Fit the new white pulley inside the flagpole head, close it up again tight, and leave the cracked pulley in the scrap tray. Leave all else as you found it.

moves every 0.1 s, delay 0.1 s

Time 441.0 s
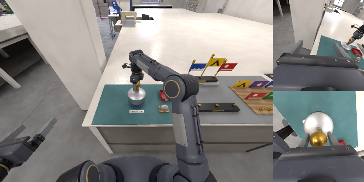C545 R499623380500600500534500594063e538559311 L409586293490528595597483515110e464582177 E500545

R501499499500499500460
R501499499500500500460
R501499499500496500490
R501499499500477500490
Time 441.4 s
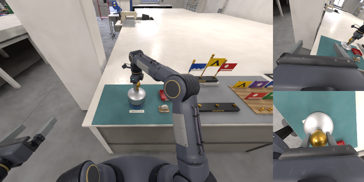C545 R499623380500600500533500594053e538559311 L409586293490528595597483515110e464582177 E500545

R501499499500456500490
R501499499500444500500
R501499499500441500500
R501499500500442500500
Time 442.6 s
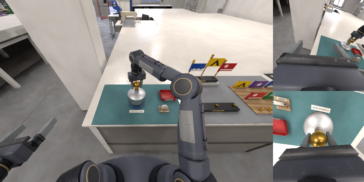C545 R500623379500600500411499454053e547564317 L409586293490528596597483515110e464582177 E500545

R499499501500441500500
R499499501500441500500
R498499501500441500500
R498499500500442500500
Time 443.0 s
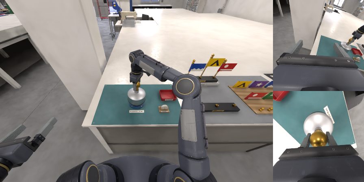C545 R500623380500600500475500403053e549567319 L409586293490528596597483515110e464582177 E500545

R498499500500442501500
R498499500500442501500
R498499499500441500500e504509506
R498499499500440500500
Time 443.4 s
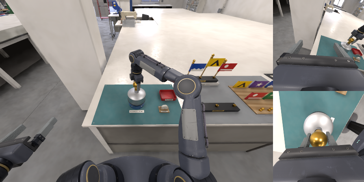C545 R500623380500600500546500411053e550568320 L409586293490528596597483515110e464582177 E500545

R498499499500442500500
R498499499499442500500
R499499498499445500500
R499499498500464500500
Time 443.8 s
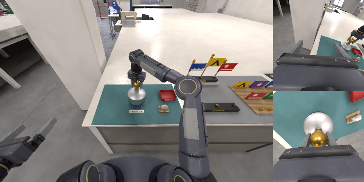C545 R500623380500600500599500483053e552572322 L409585293490528595597483515110e464582177 E500545

R499499498500486500500
hold
hold
R499499498500500500510
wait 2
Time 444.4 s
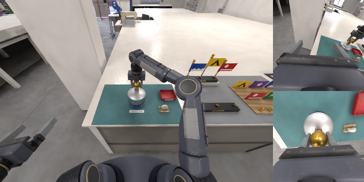C545 R500623380500600500600500496053e552572322 L409585293490528595597483515110e464582177 E500545

hold
hold
hold
R501500499500504500500
R501500499500523500500
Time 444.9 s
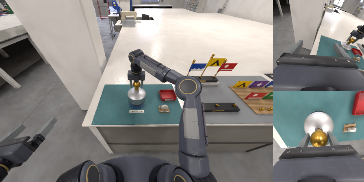C545 R499622380500600500600500496063e552572323 L409585293490528595597483515110e464582177 E500545

R500499499500545500500e498497499
R500499499500556500500
R501499499500558500500
R501499499500558500500
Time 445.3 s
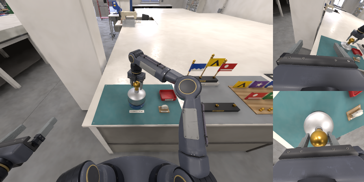C545 R499623380500600500584500446063e552571322 L409586293490528595597483515110e464582177 E500545

R500499499500559500500
R500499500500558500500
R501499500500558500500e497496497
R501499499500558500500
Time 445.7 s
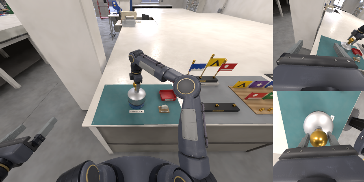C545 R499623380500600499517499401063e550568320 L409586293490528596597483515110e464582177 E500545

R501500499500558500500
R500499499500559500500
R500499499500560500500
R500499499500558500500
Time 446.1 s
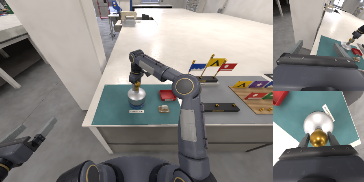C545 R499623380499600500430499428063e547565318 L409586293490528595597483515110e464582177 E500545

R501500499500558500500
R500499499500559500500e495496496
R500499499500558500500
R500499499500559500500
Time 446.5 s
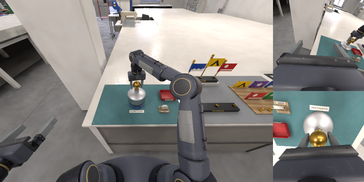C545 R499623380499600500400499493063e545563316 L409586293490528596597483515110e464582177 E500545

R501499499500559500500
R501499499500559500500
R500499499500558500500
R500500499500559500500e493497496
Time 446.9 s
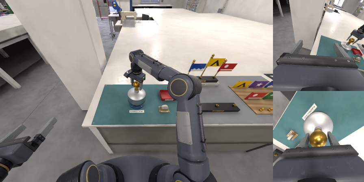C545 R499623380500600500427500569063e542561314 L409586293490528595597483515110e464582177 E500545

R501500499500558500500
R501500499500558500500
R500499499500555500500
R500499499500536500500
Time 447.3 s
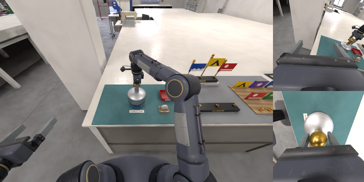C545 R499623380500600500502500600063e539560312 L409586293490528595597483515110e464582177 E500545

R501499499500514500500
hold
R501499500500500500460
R500499500500499500460
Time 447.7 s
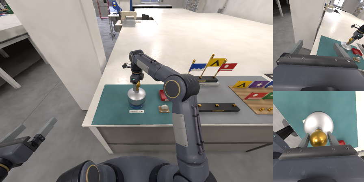C545 R500623380500600500534500594063e538559311 L409586293490528595597483515110e464582177 E500545

R500500499500499500460
R500500499501500500460
R501500499501500500490
R501500499501500500490
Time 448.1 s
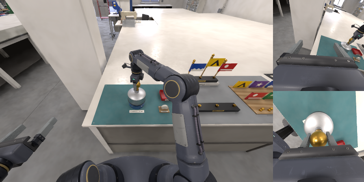C545 R499623380500600500534500594053e538559311 L409586293490528595597483515110e464582177 E500545

R501500499501496499490
R501500499500477499500
R501500499500455500500
R501500500501444500500e511504506
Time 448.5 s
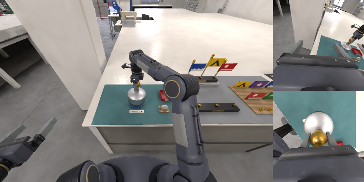C545 R499623380500600500522500598053e538560312 L409586293490528596597483515110e464582177 E500545

R501500500500442500500
R501500500500442500500
R501500500500442501500
R500500500500442501500
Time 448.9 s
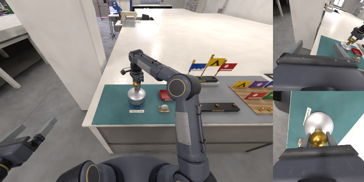C545 R499622380500600500444500583053e542561314 L409585293490528596597483515110e464582177 E500545

R500500501500441500500
R500500501500441500500
R500500501500440501500
R500500501500441501500
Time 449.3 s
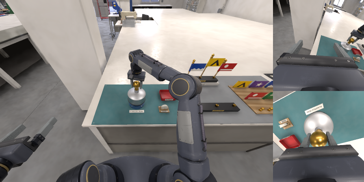C545 R499622380500600500401500514053e544563316 L409585293490528596597483515110e464582177 E500545

R499500501500442500500e508508507
R499500501500441500500
R499500501500442500500
R499500500500440500500
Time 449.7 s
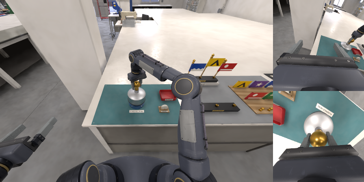C545 R500622380500600500429500429053e548566318 L409585293490528596597483515110e464582177 E500545

R499500500499440500500
R498500500499441500500
R498500500499441500500
R498500500499441501500
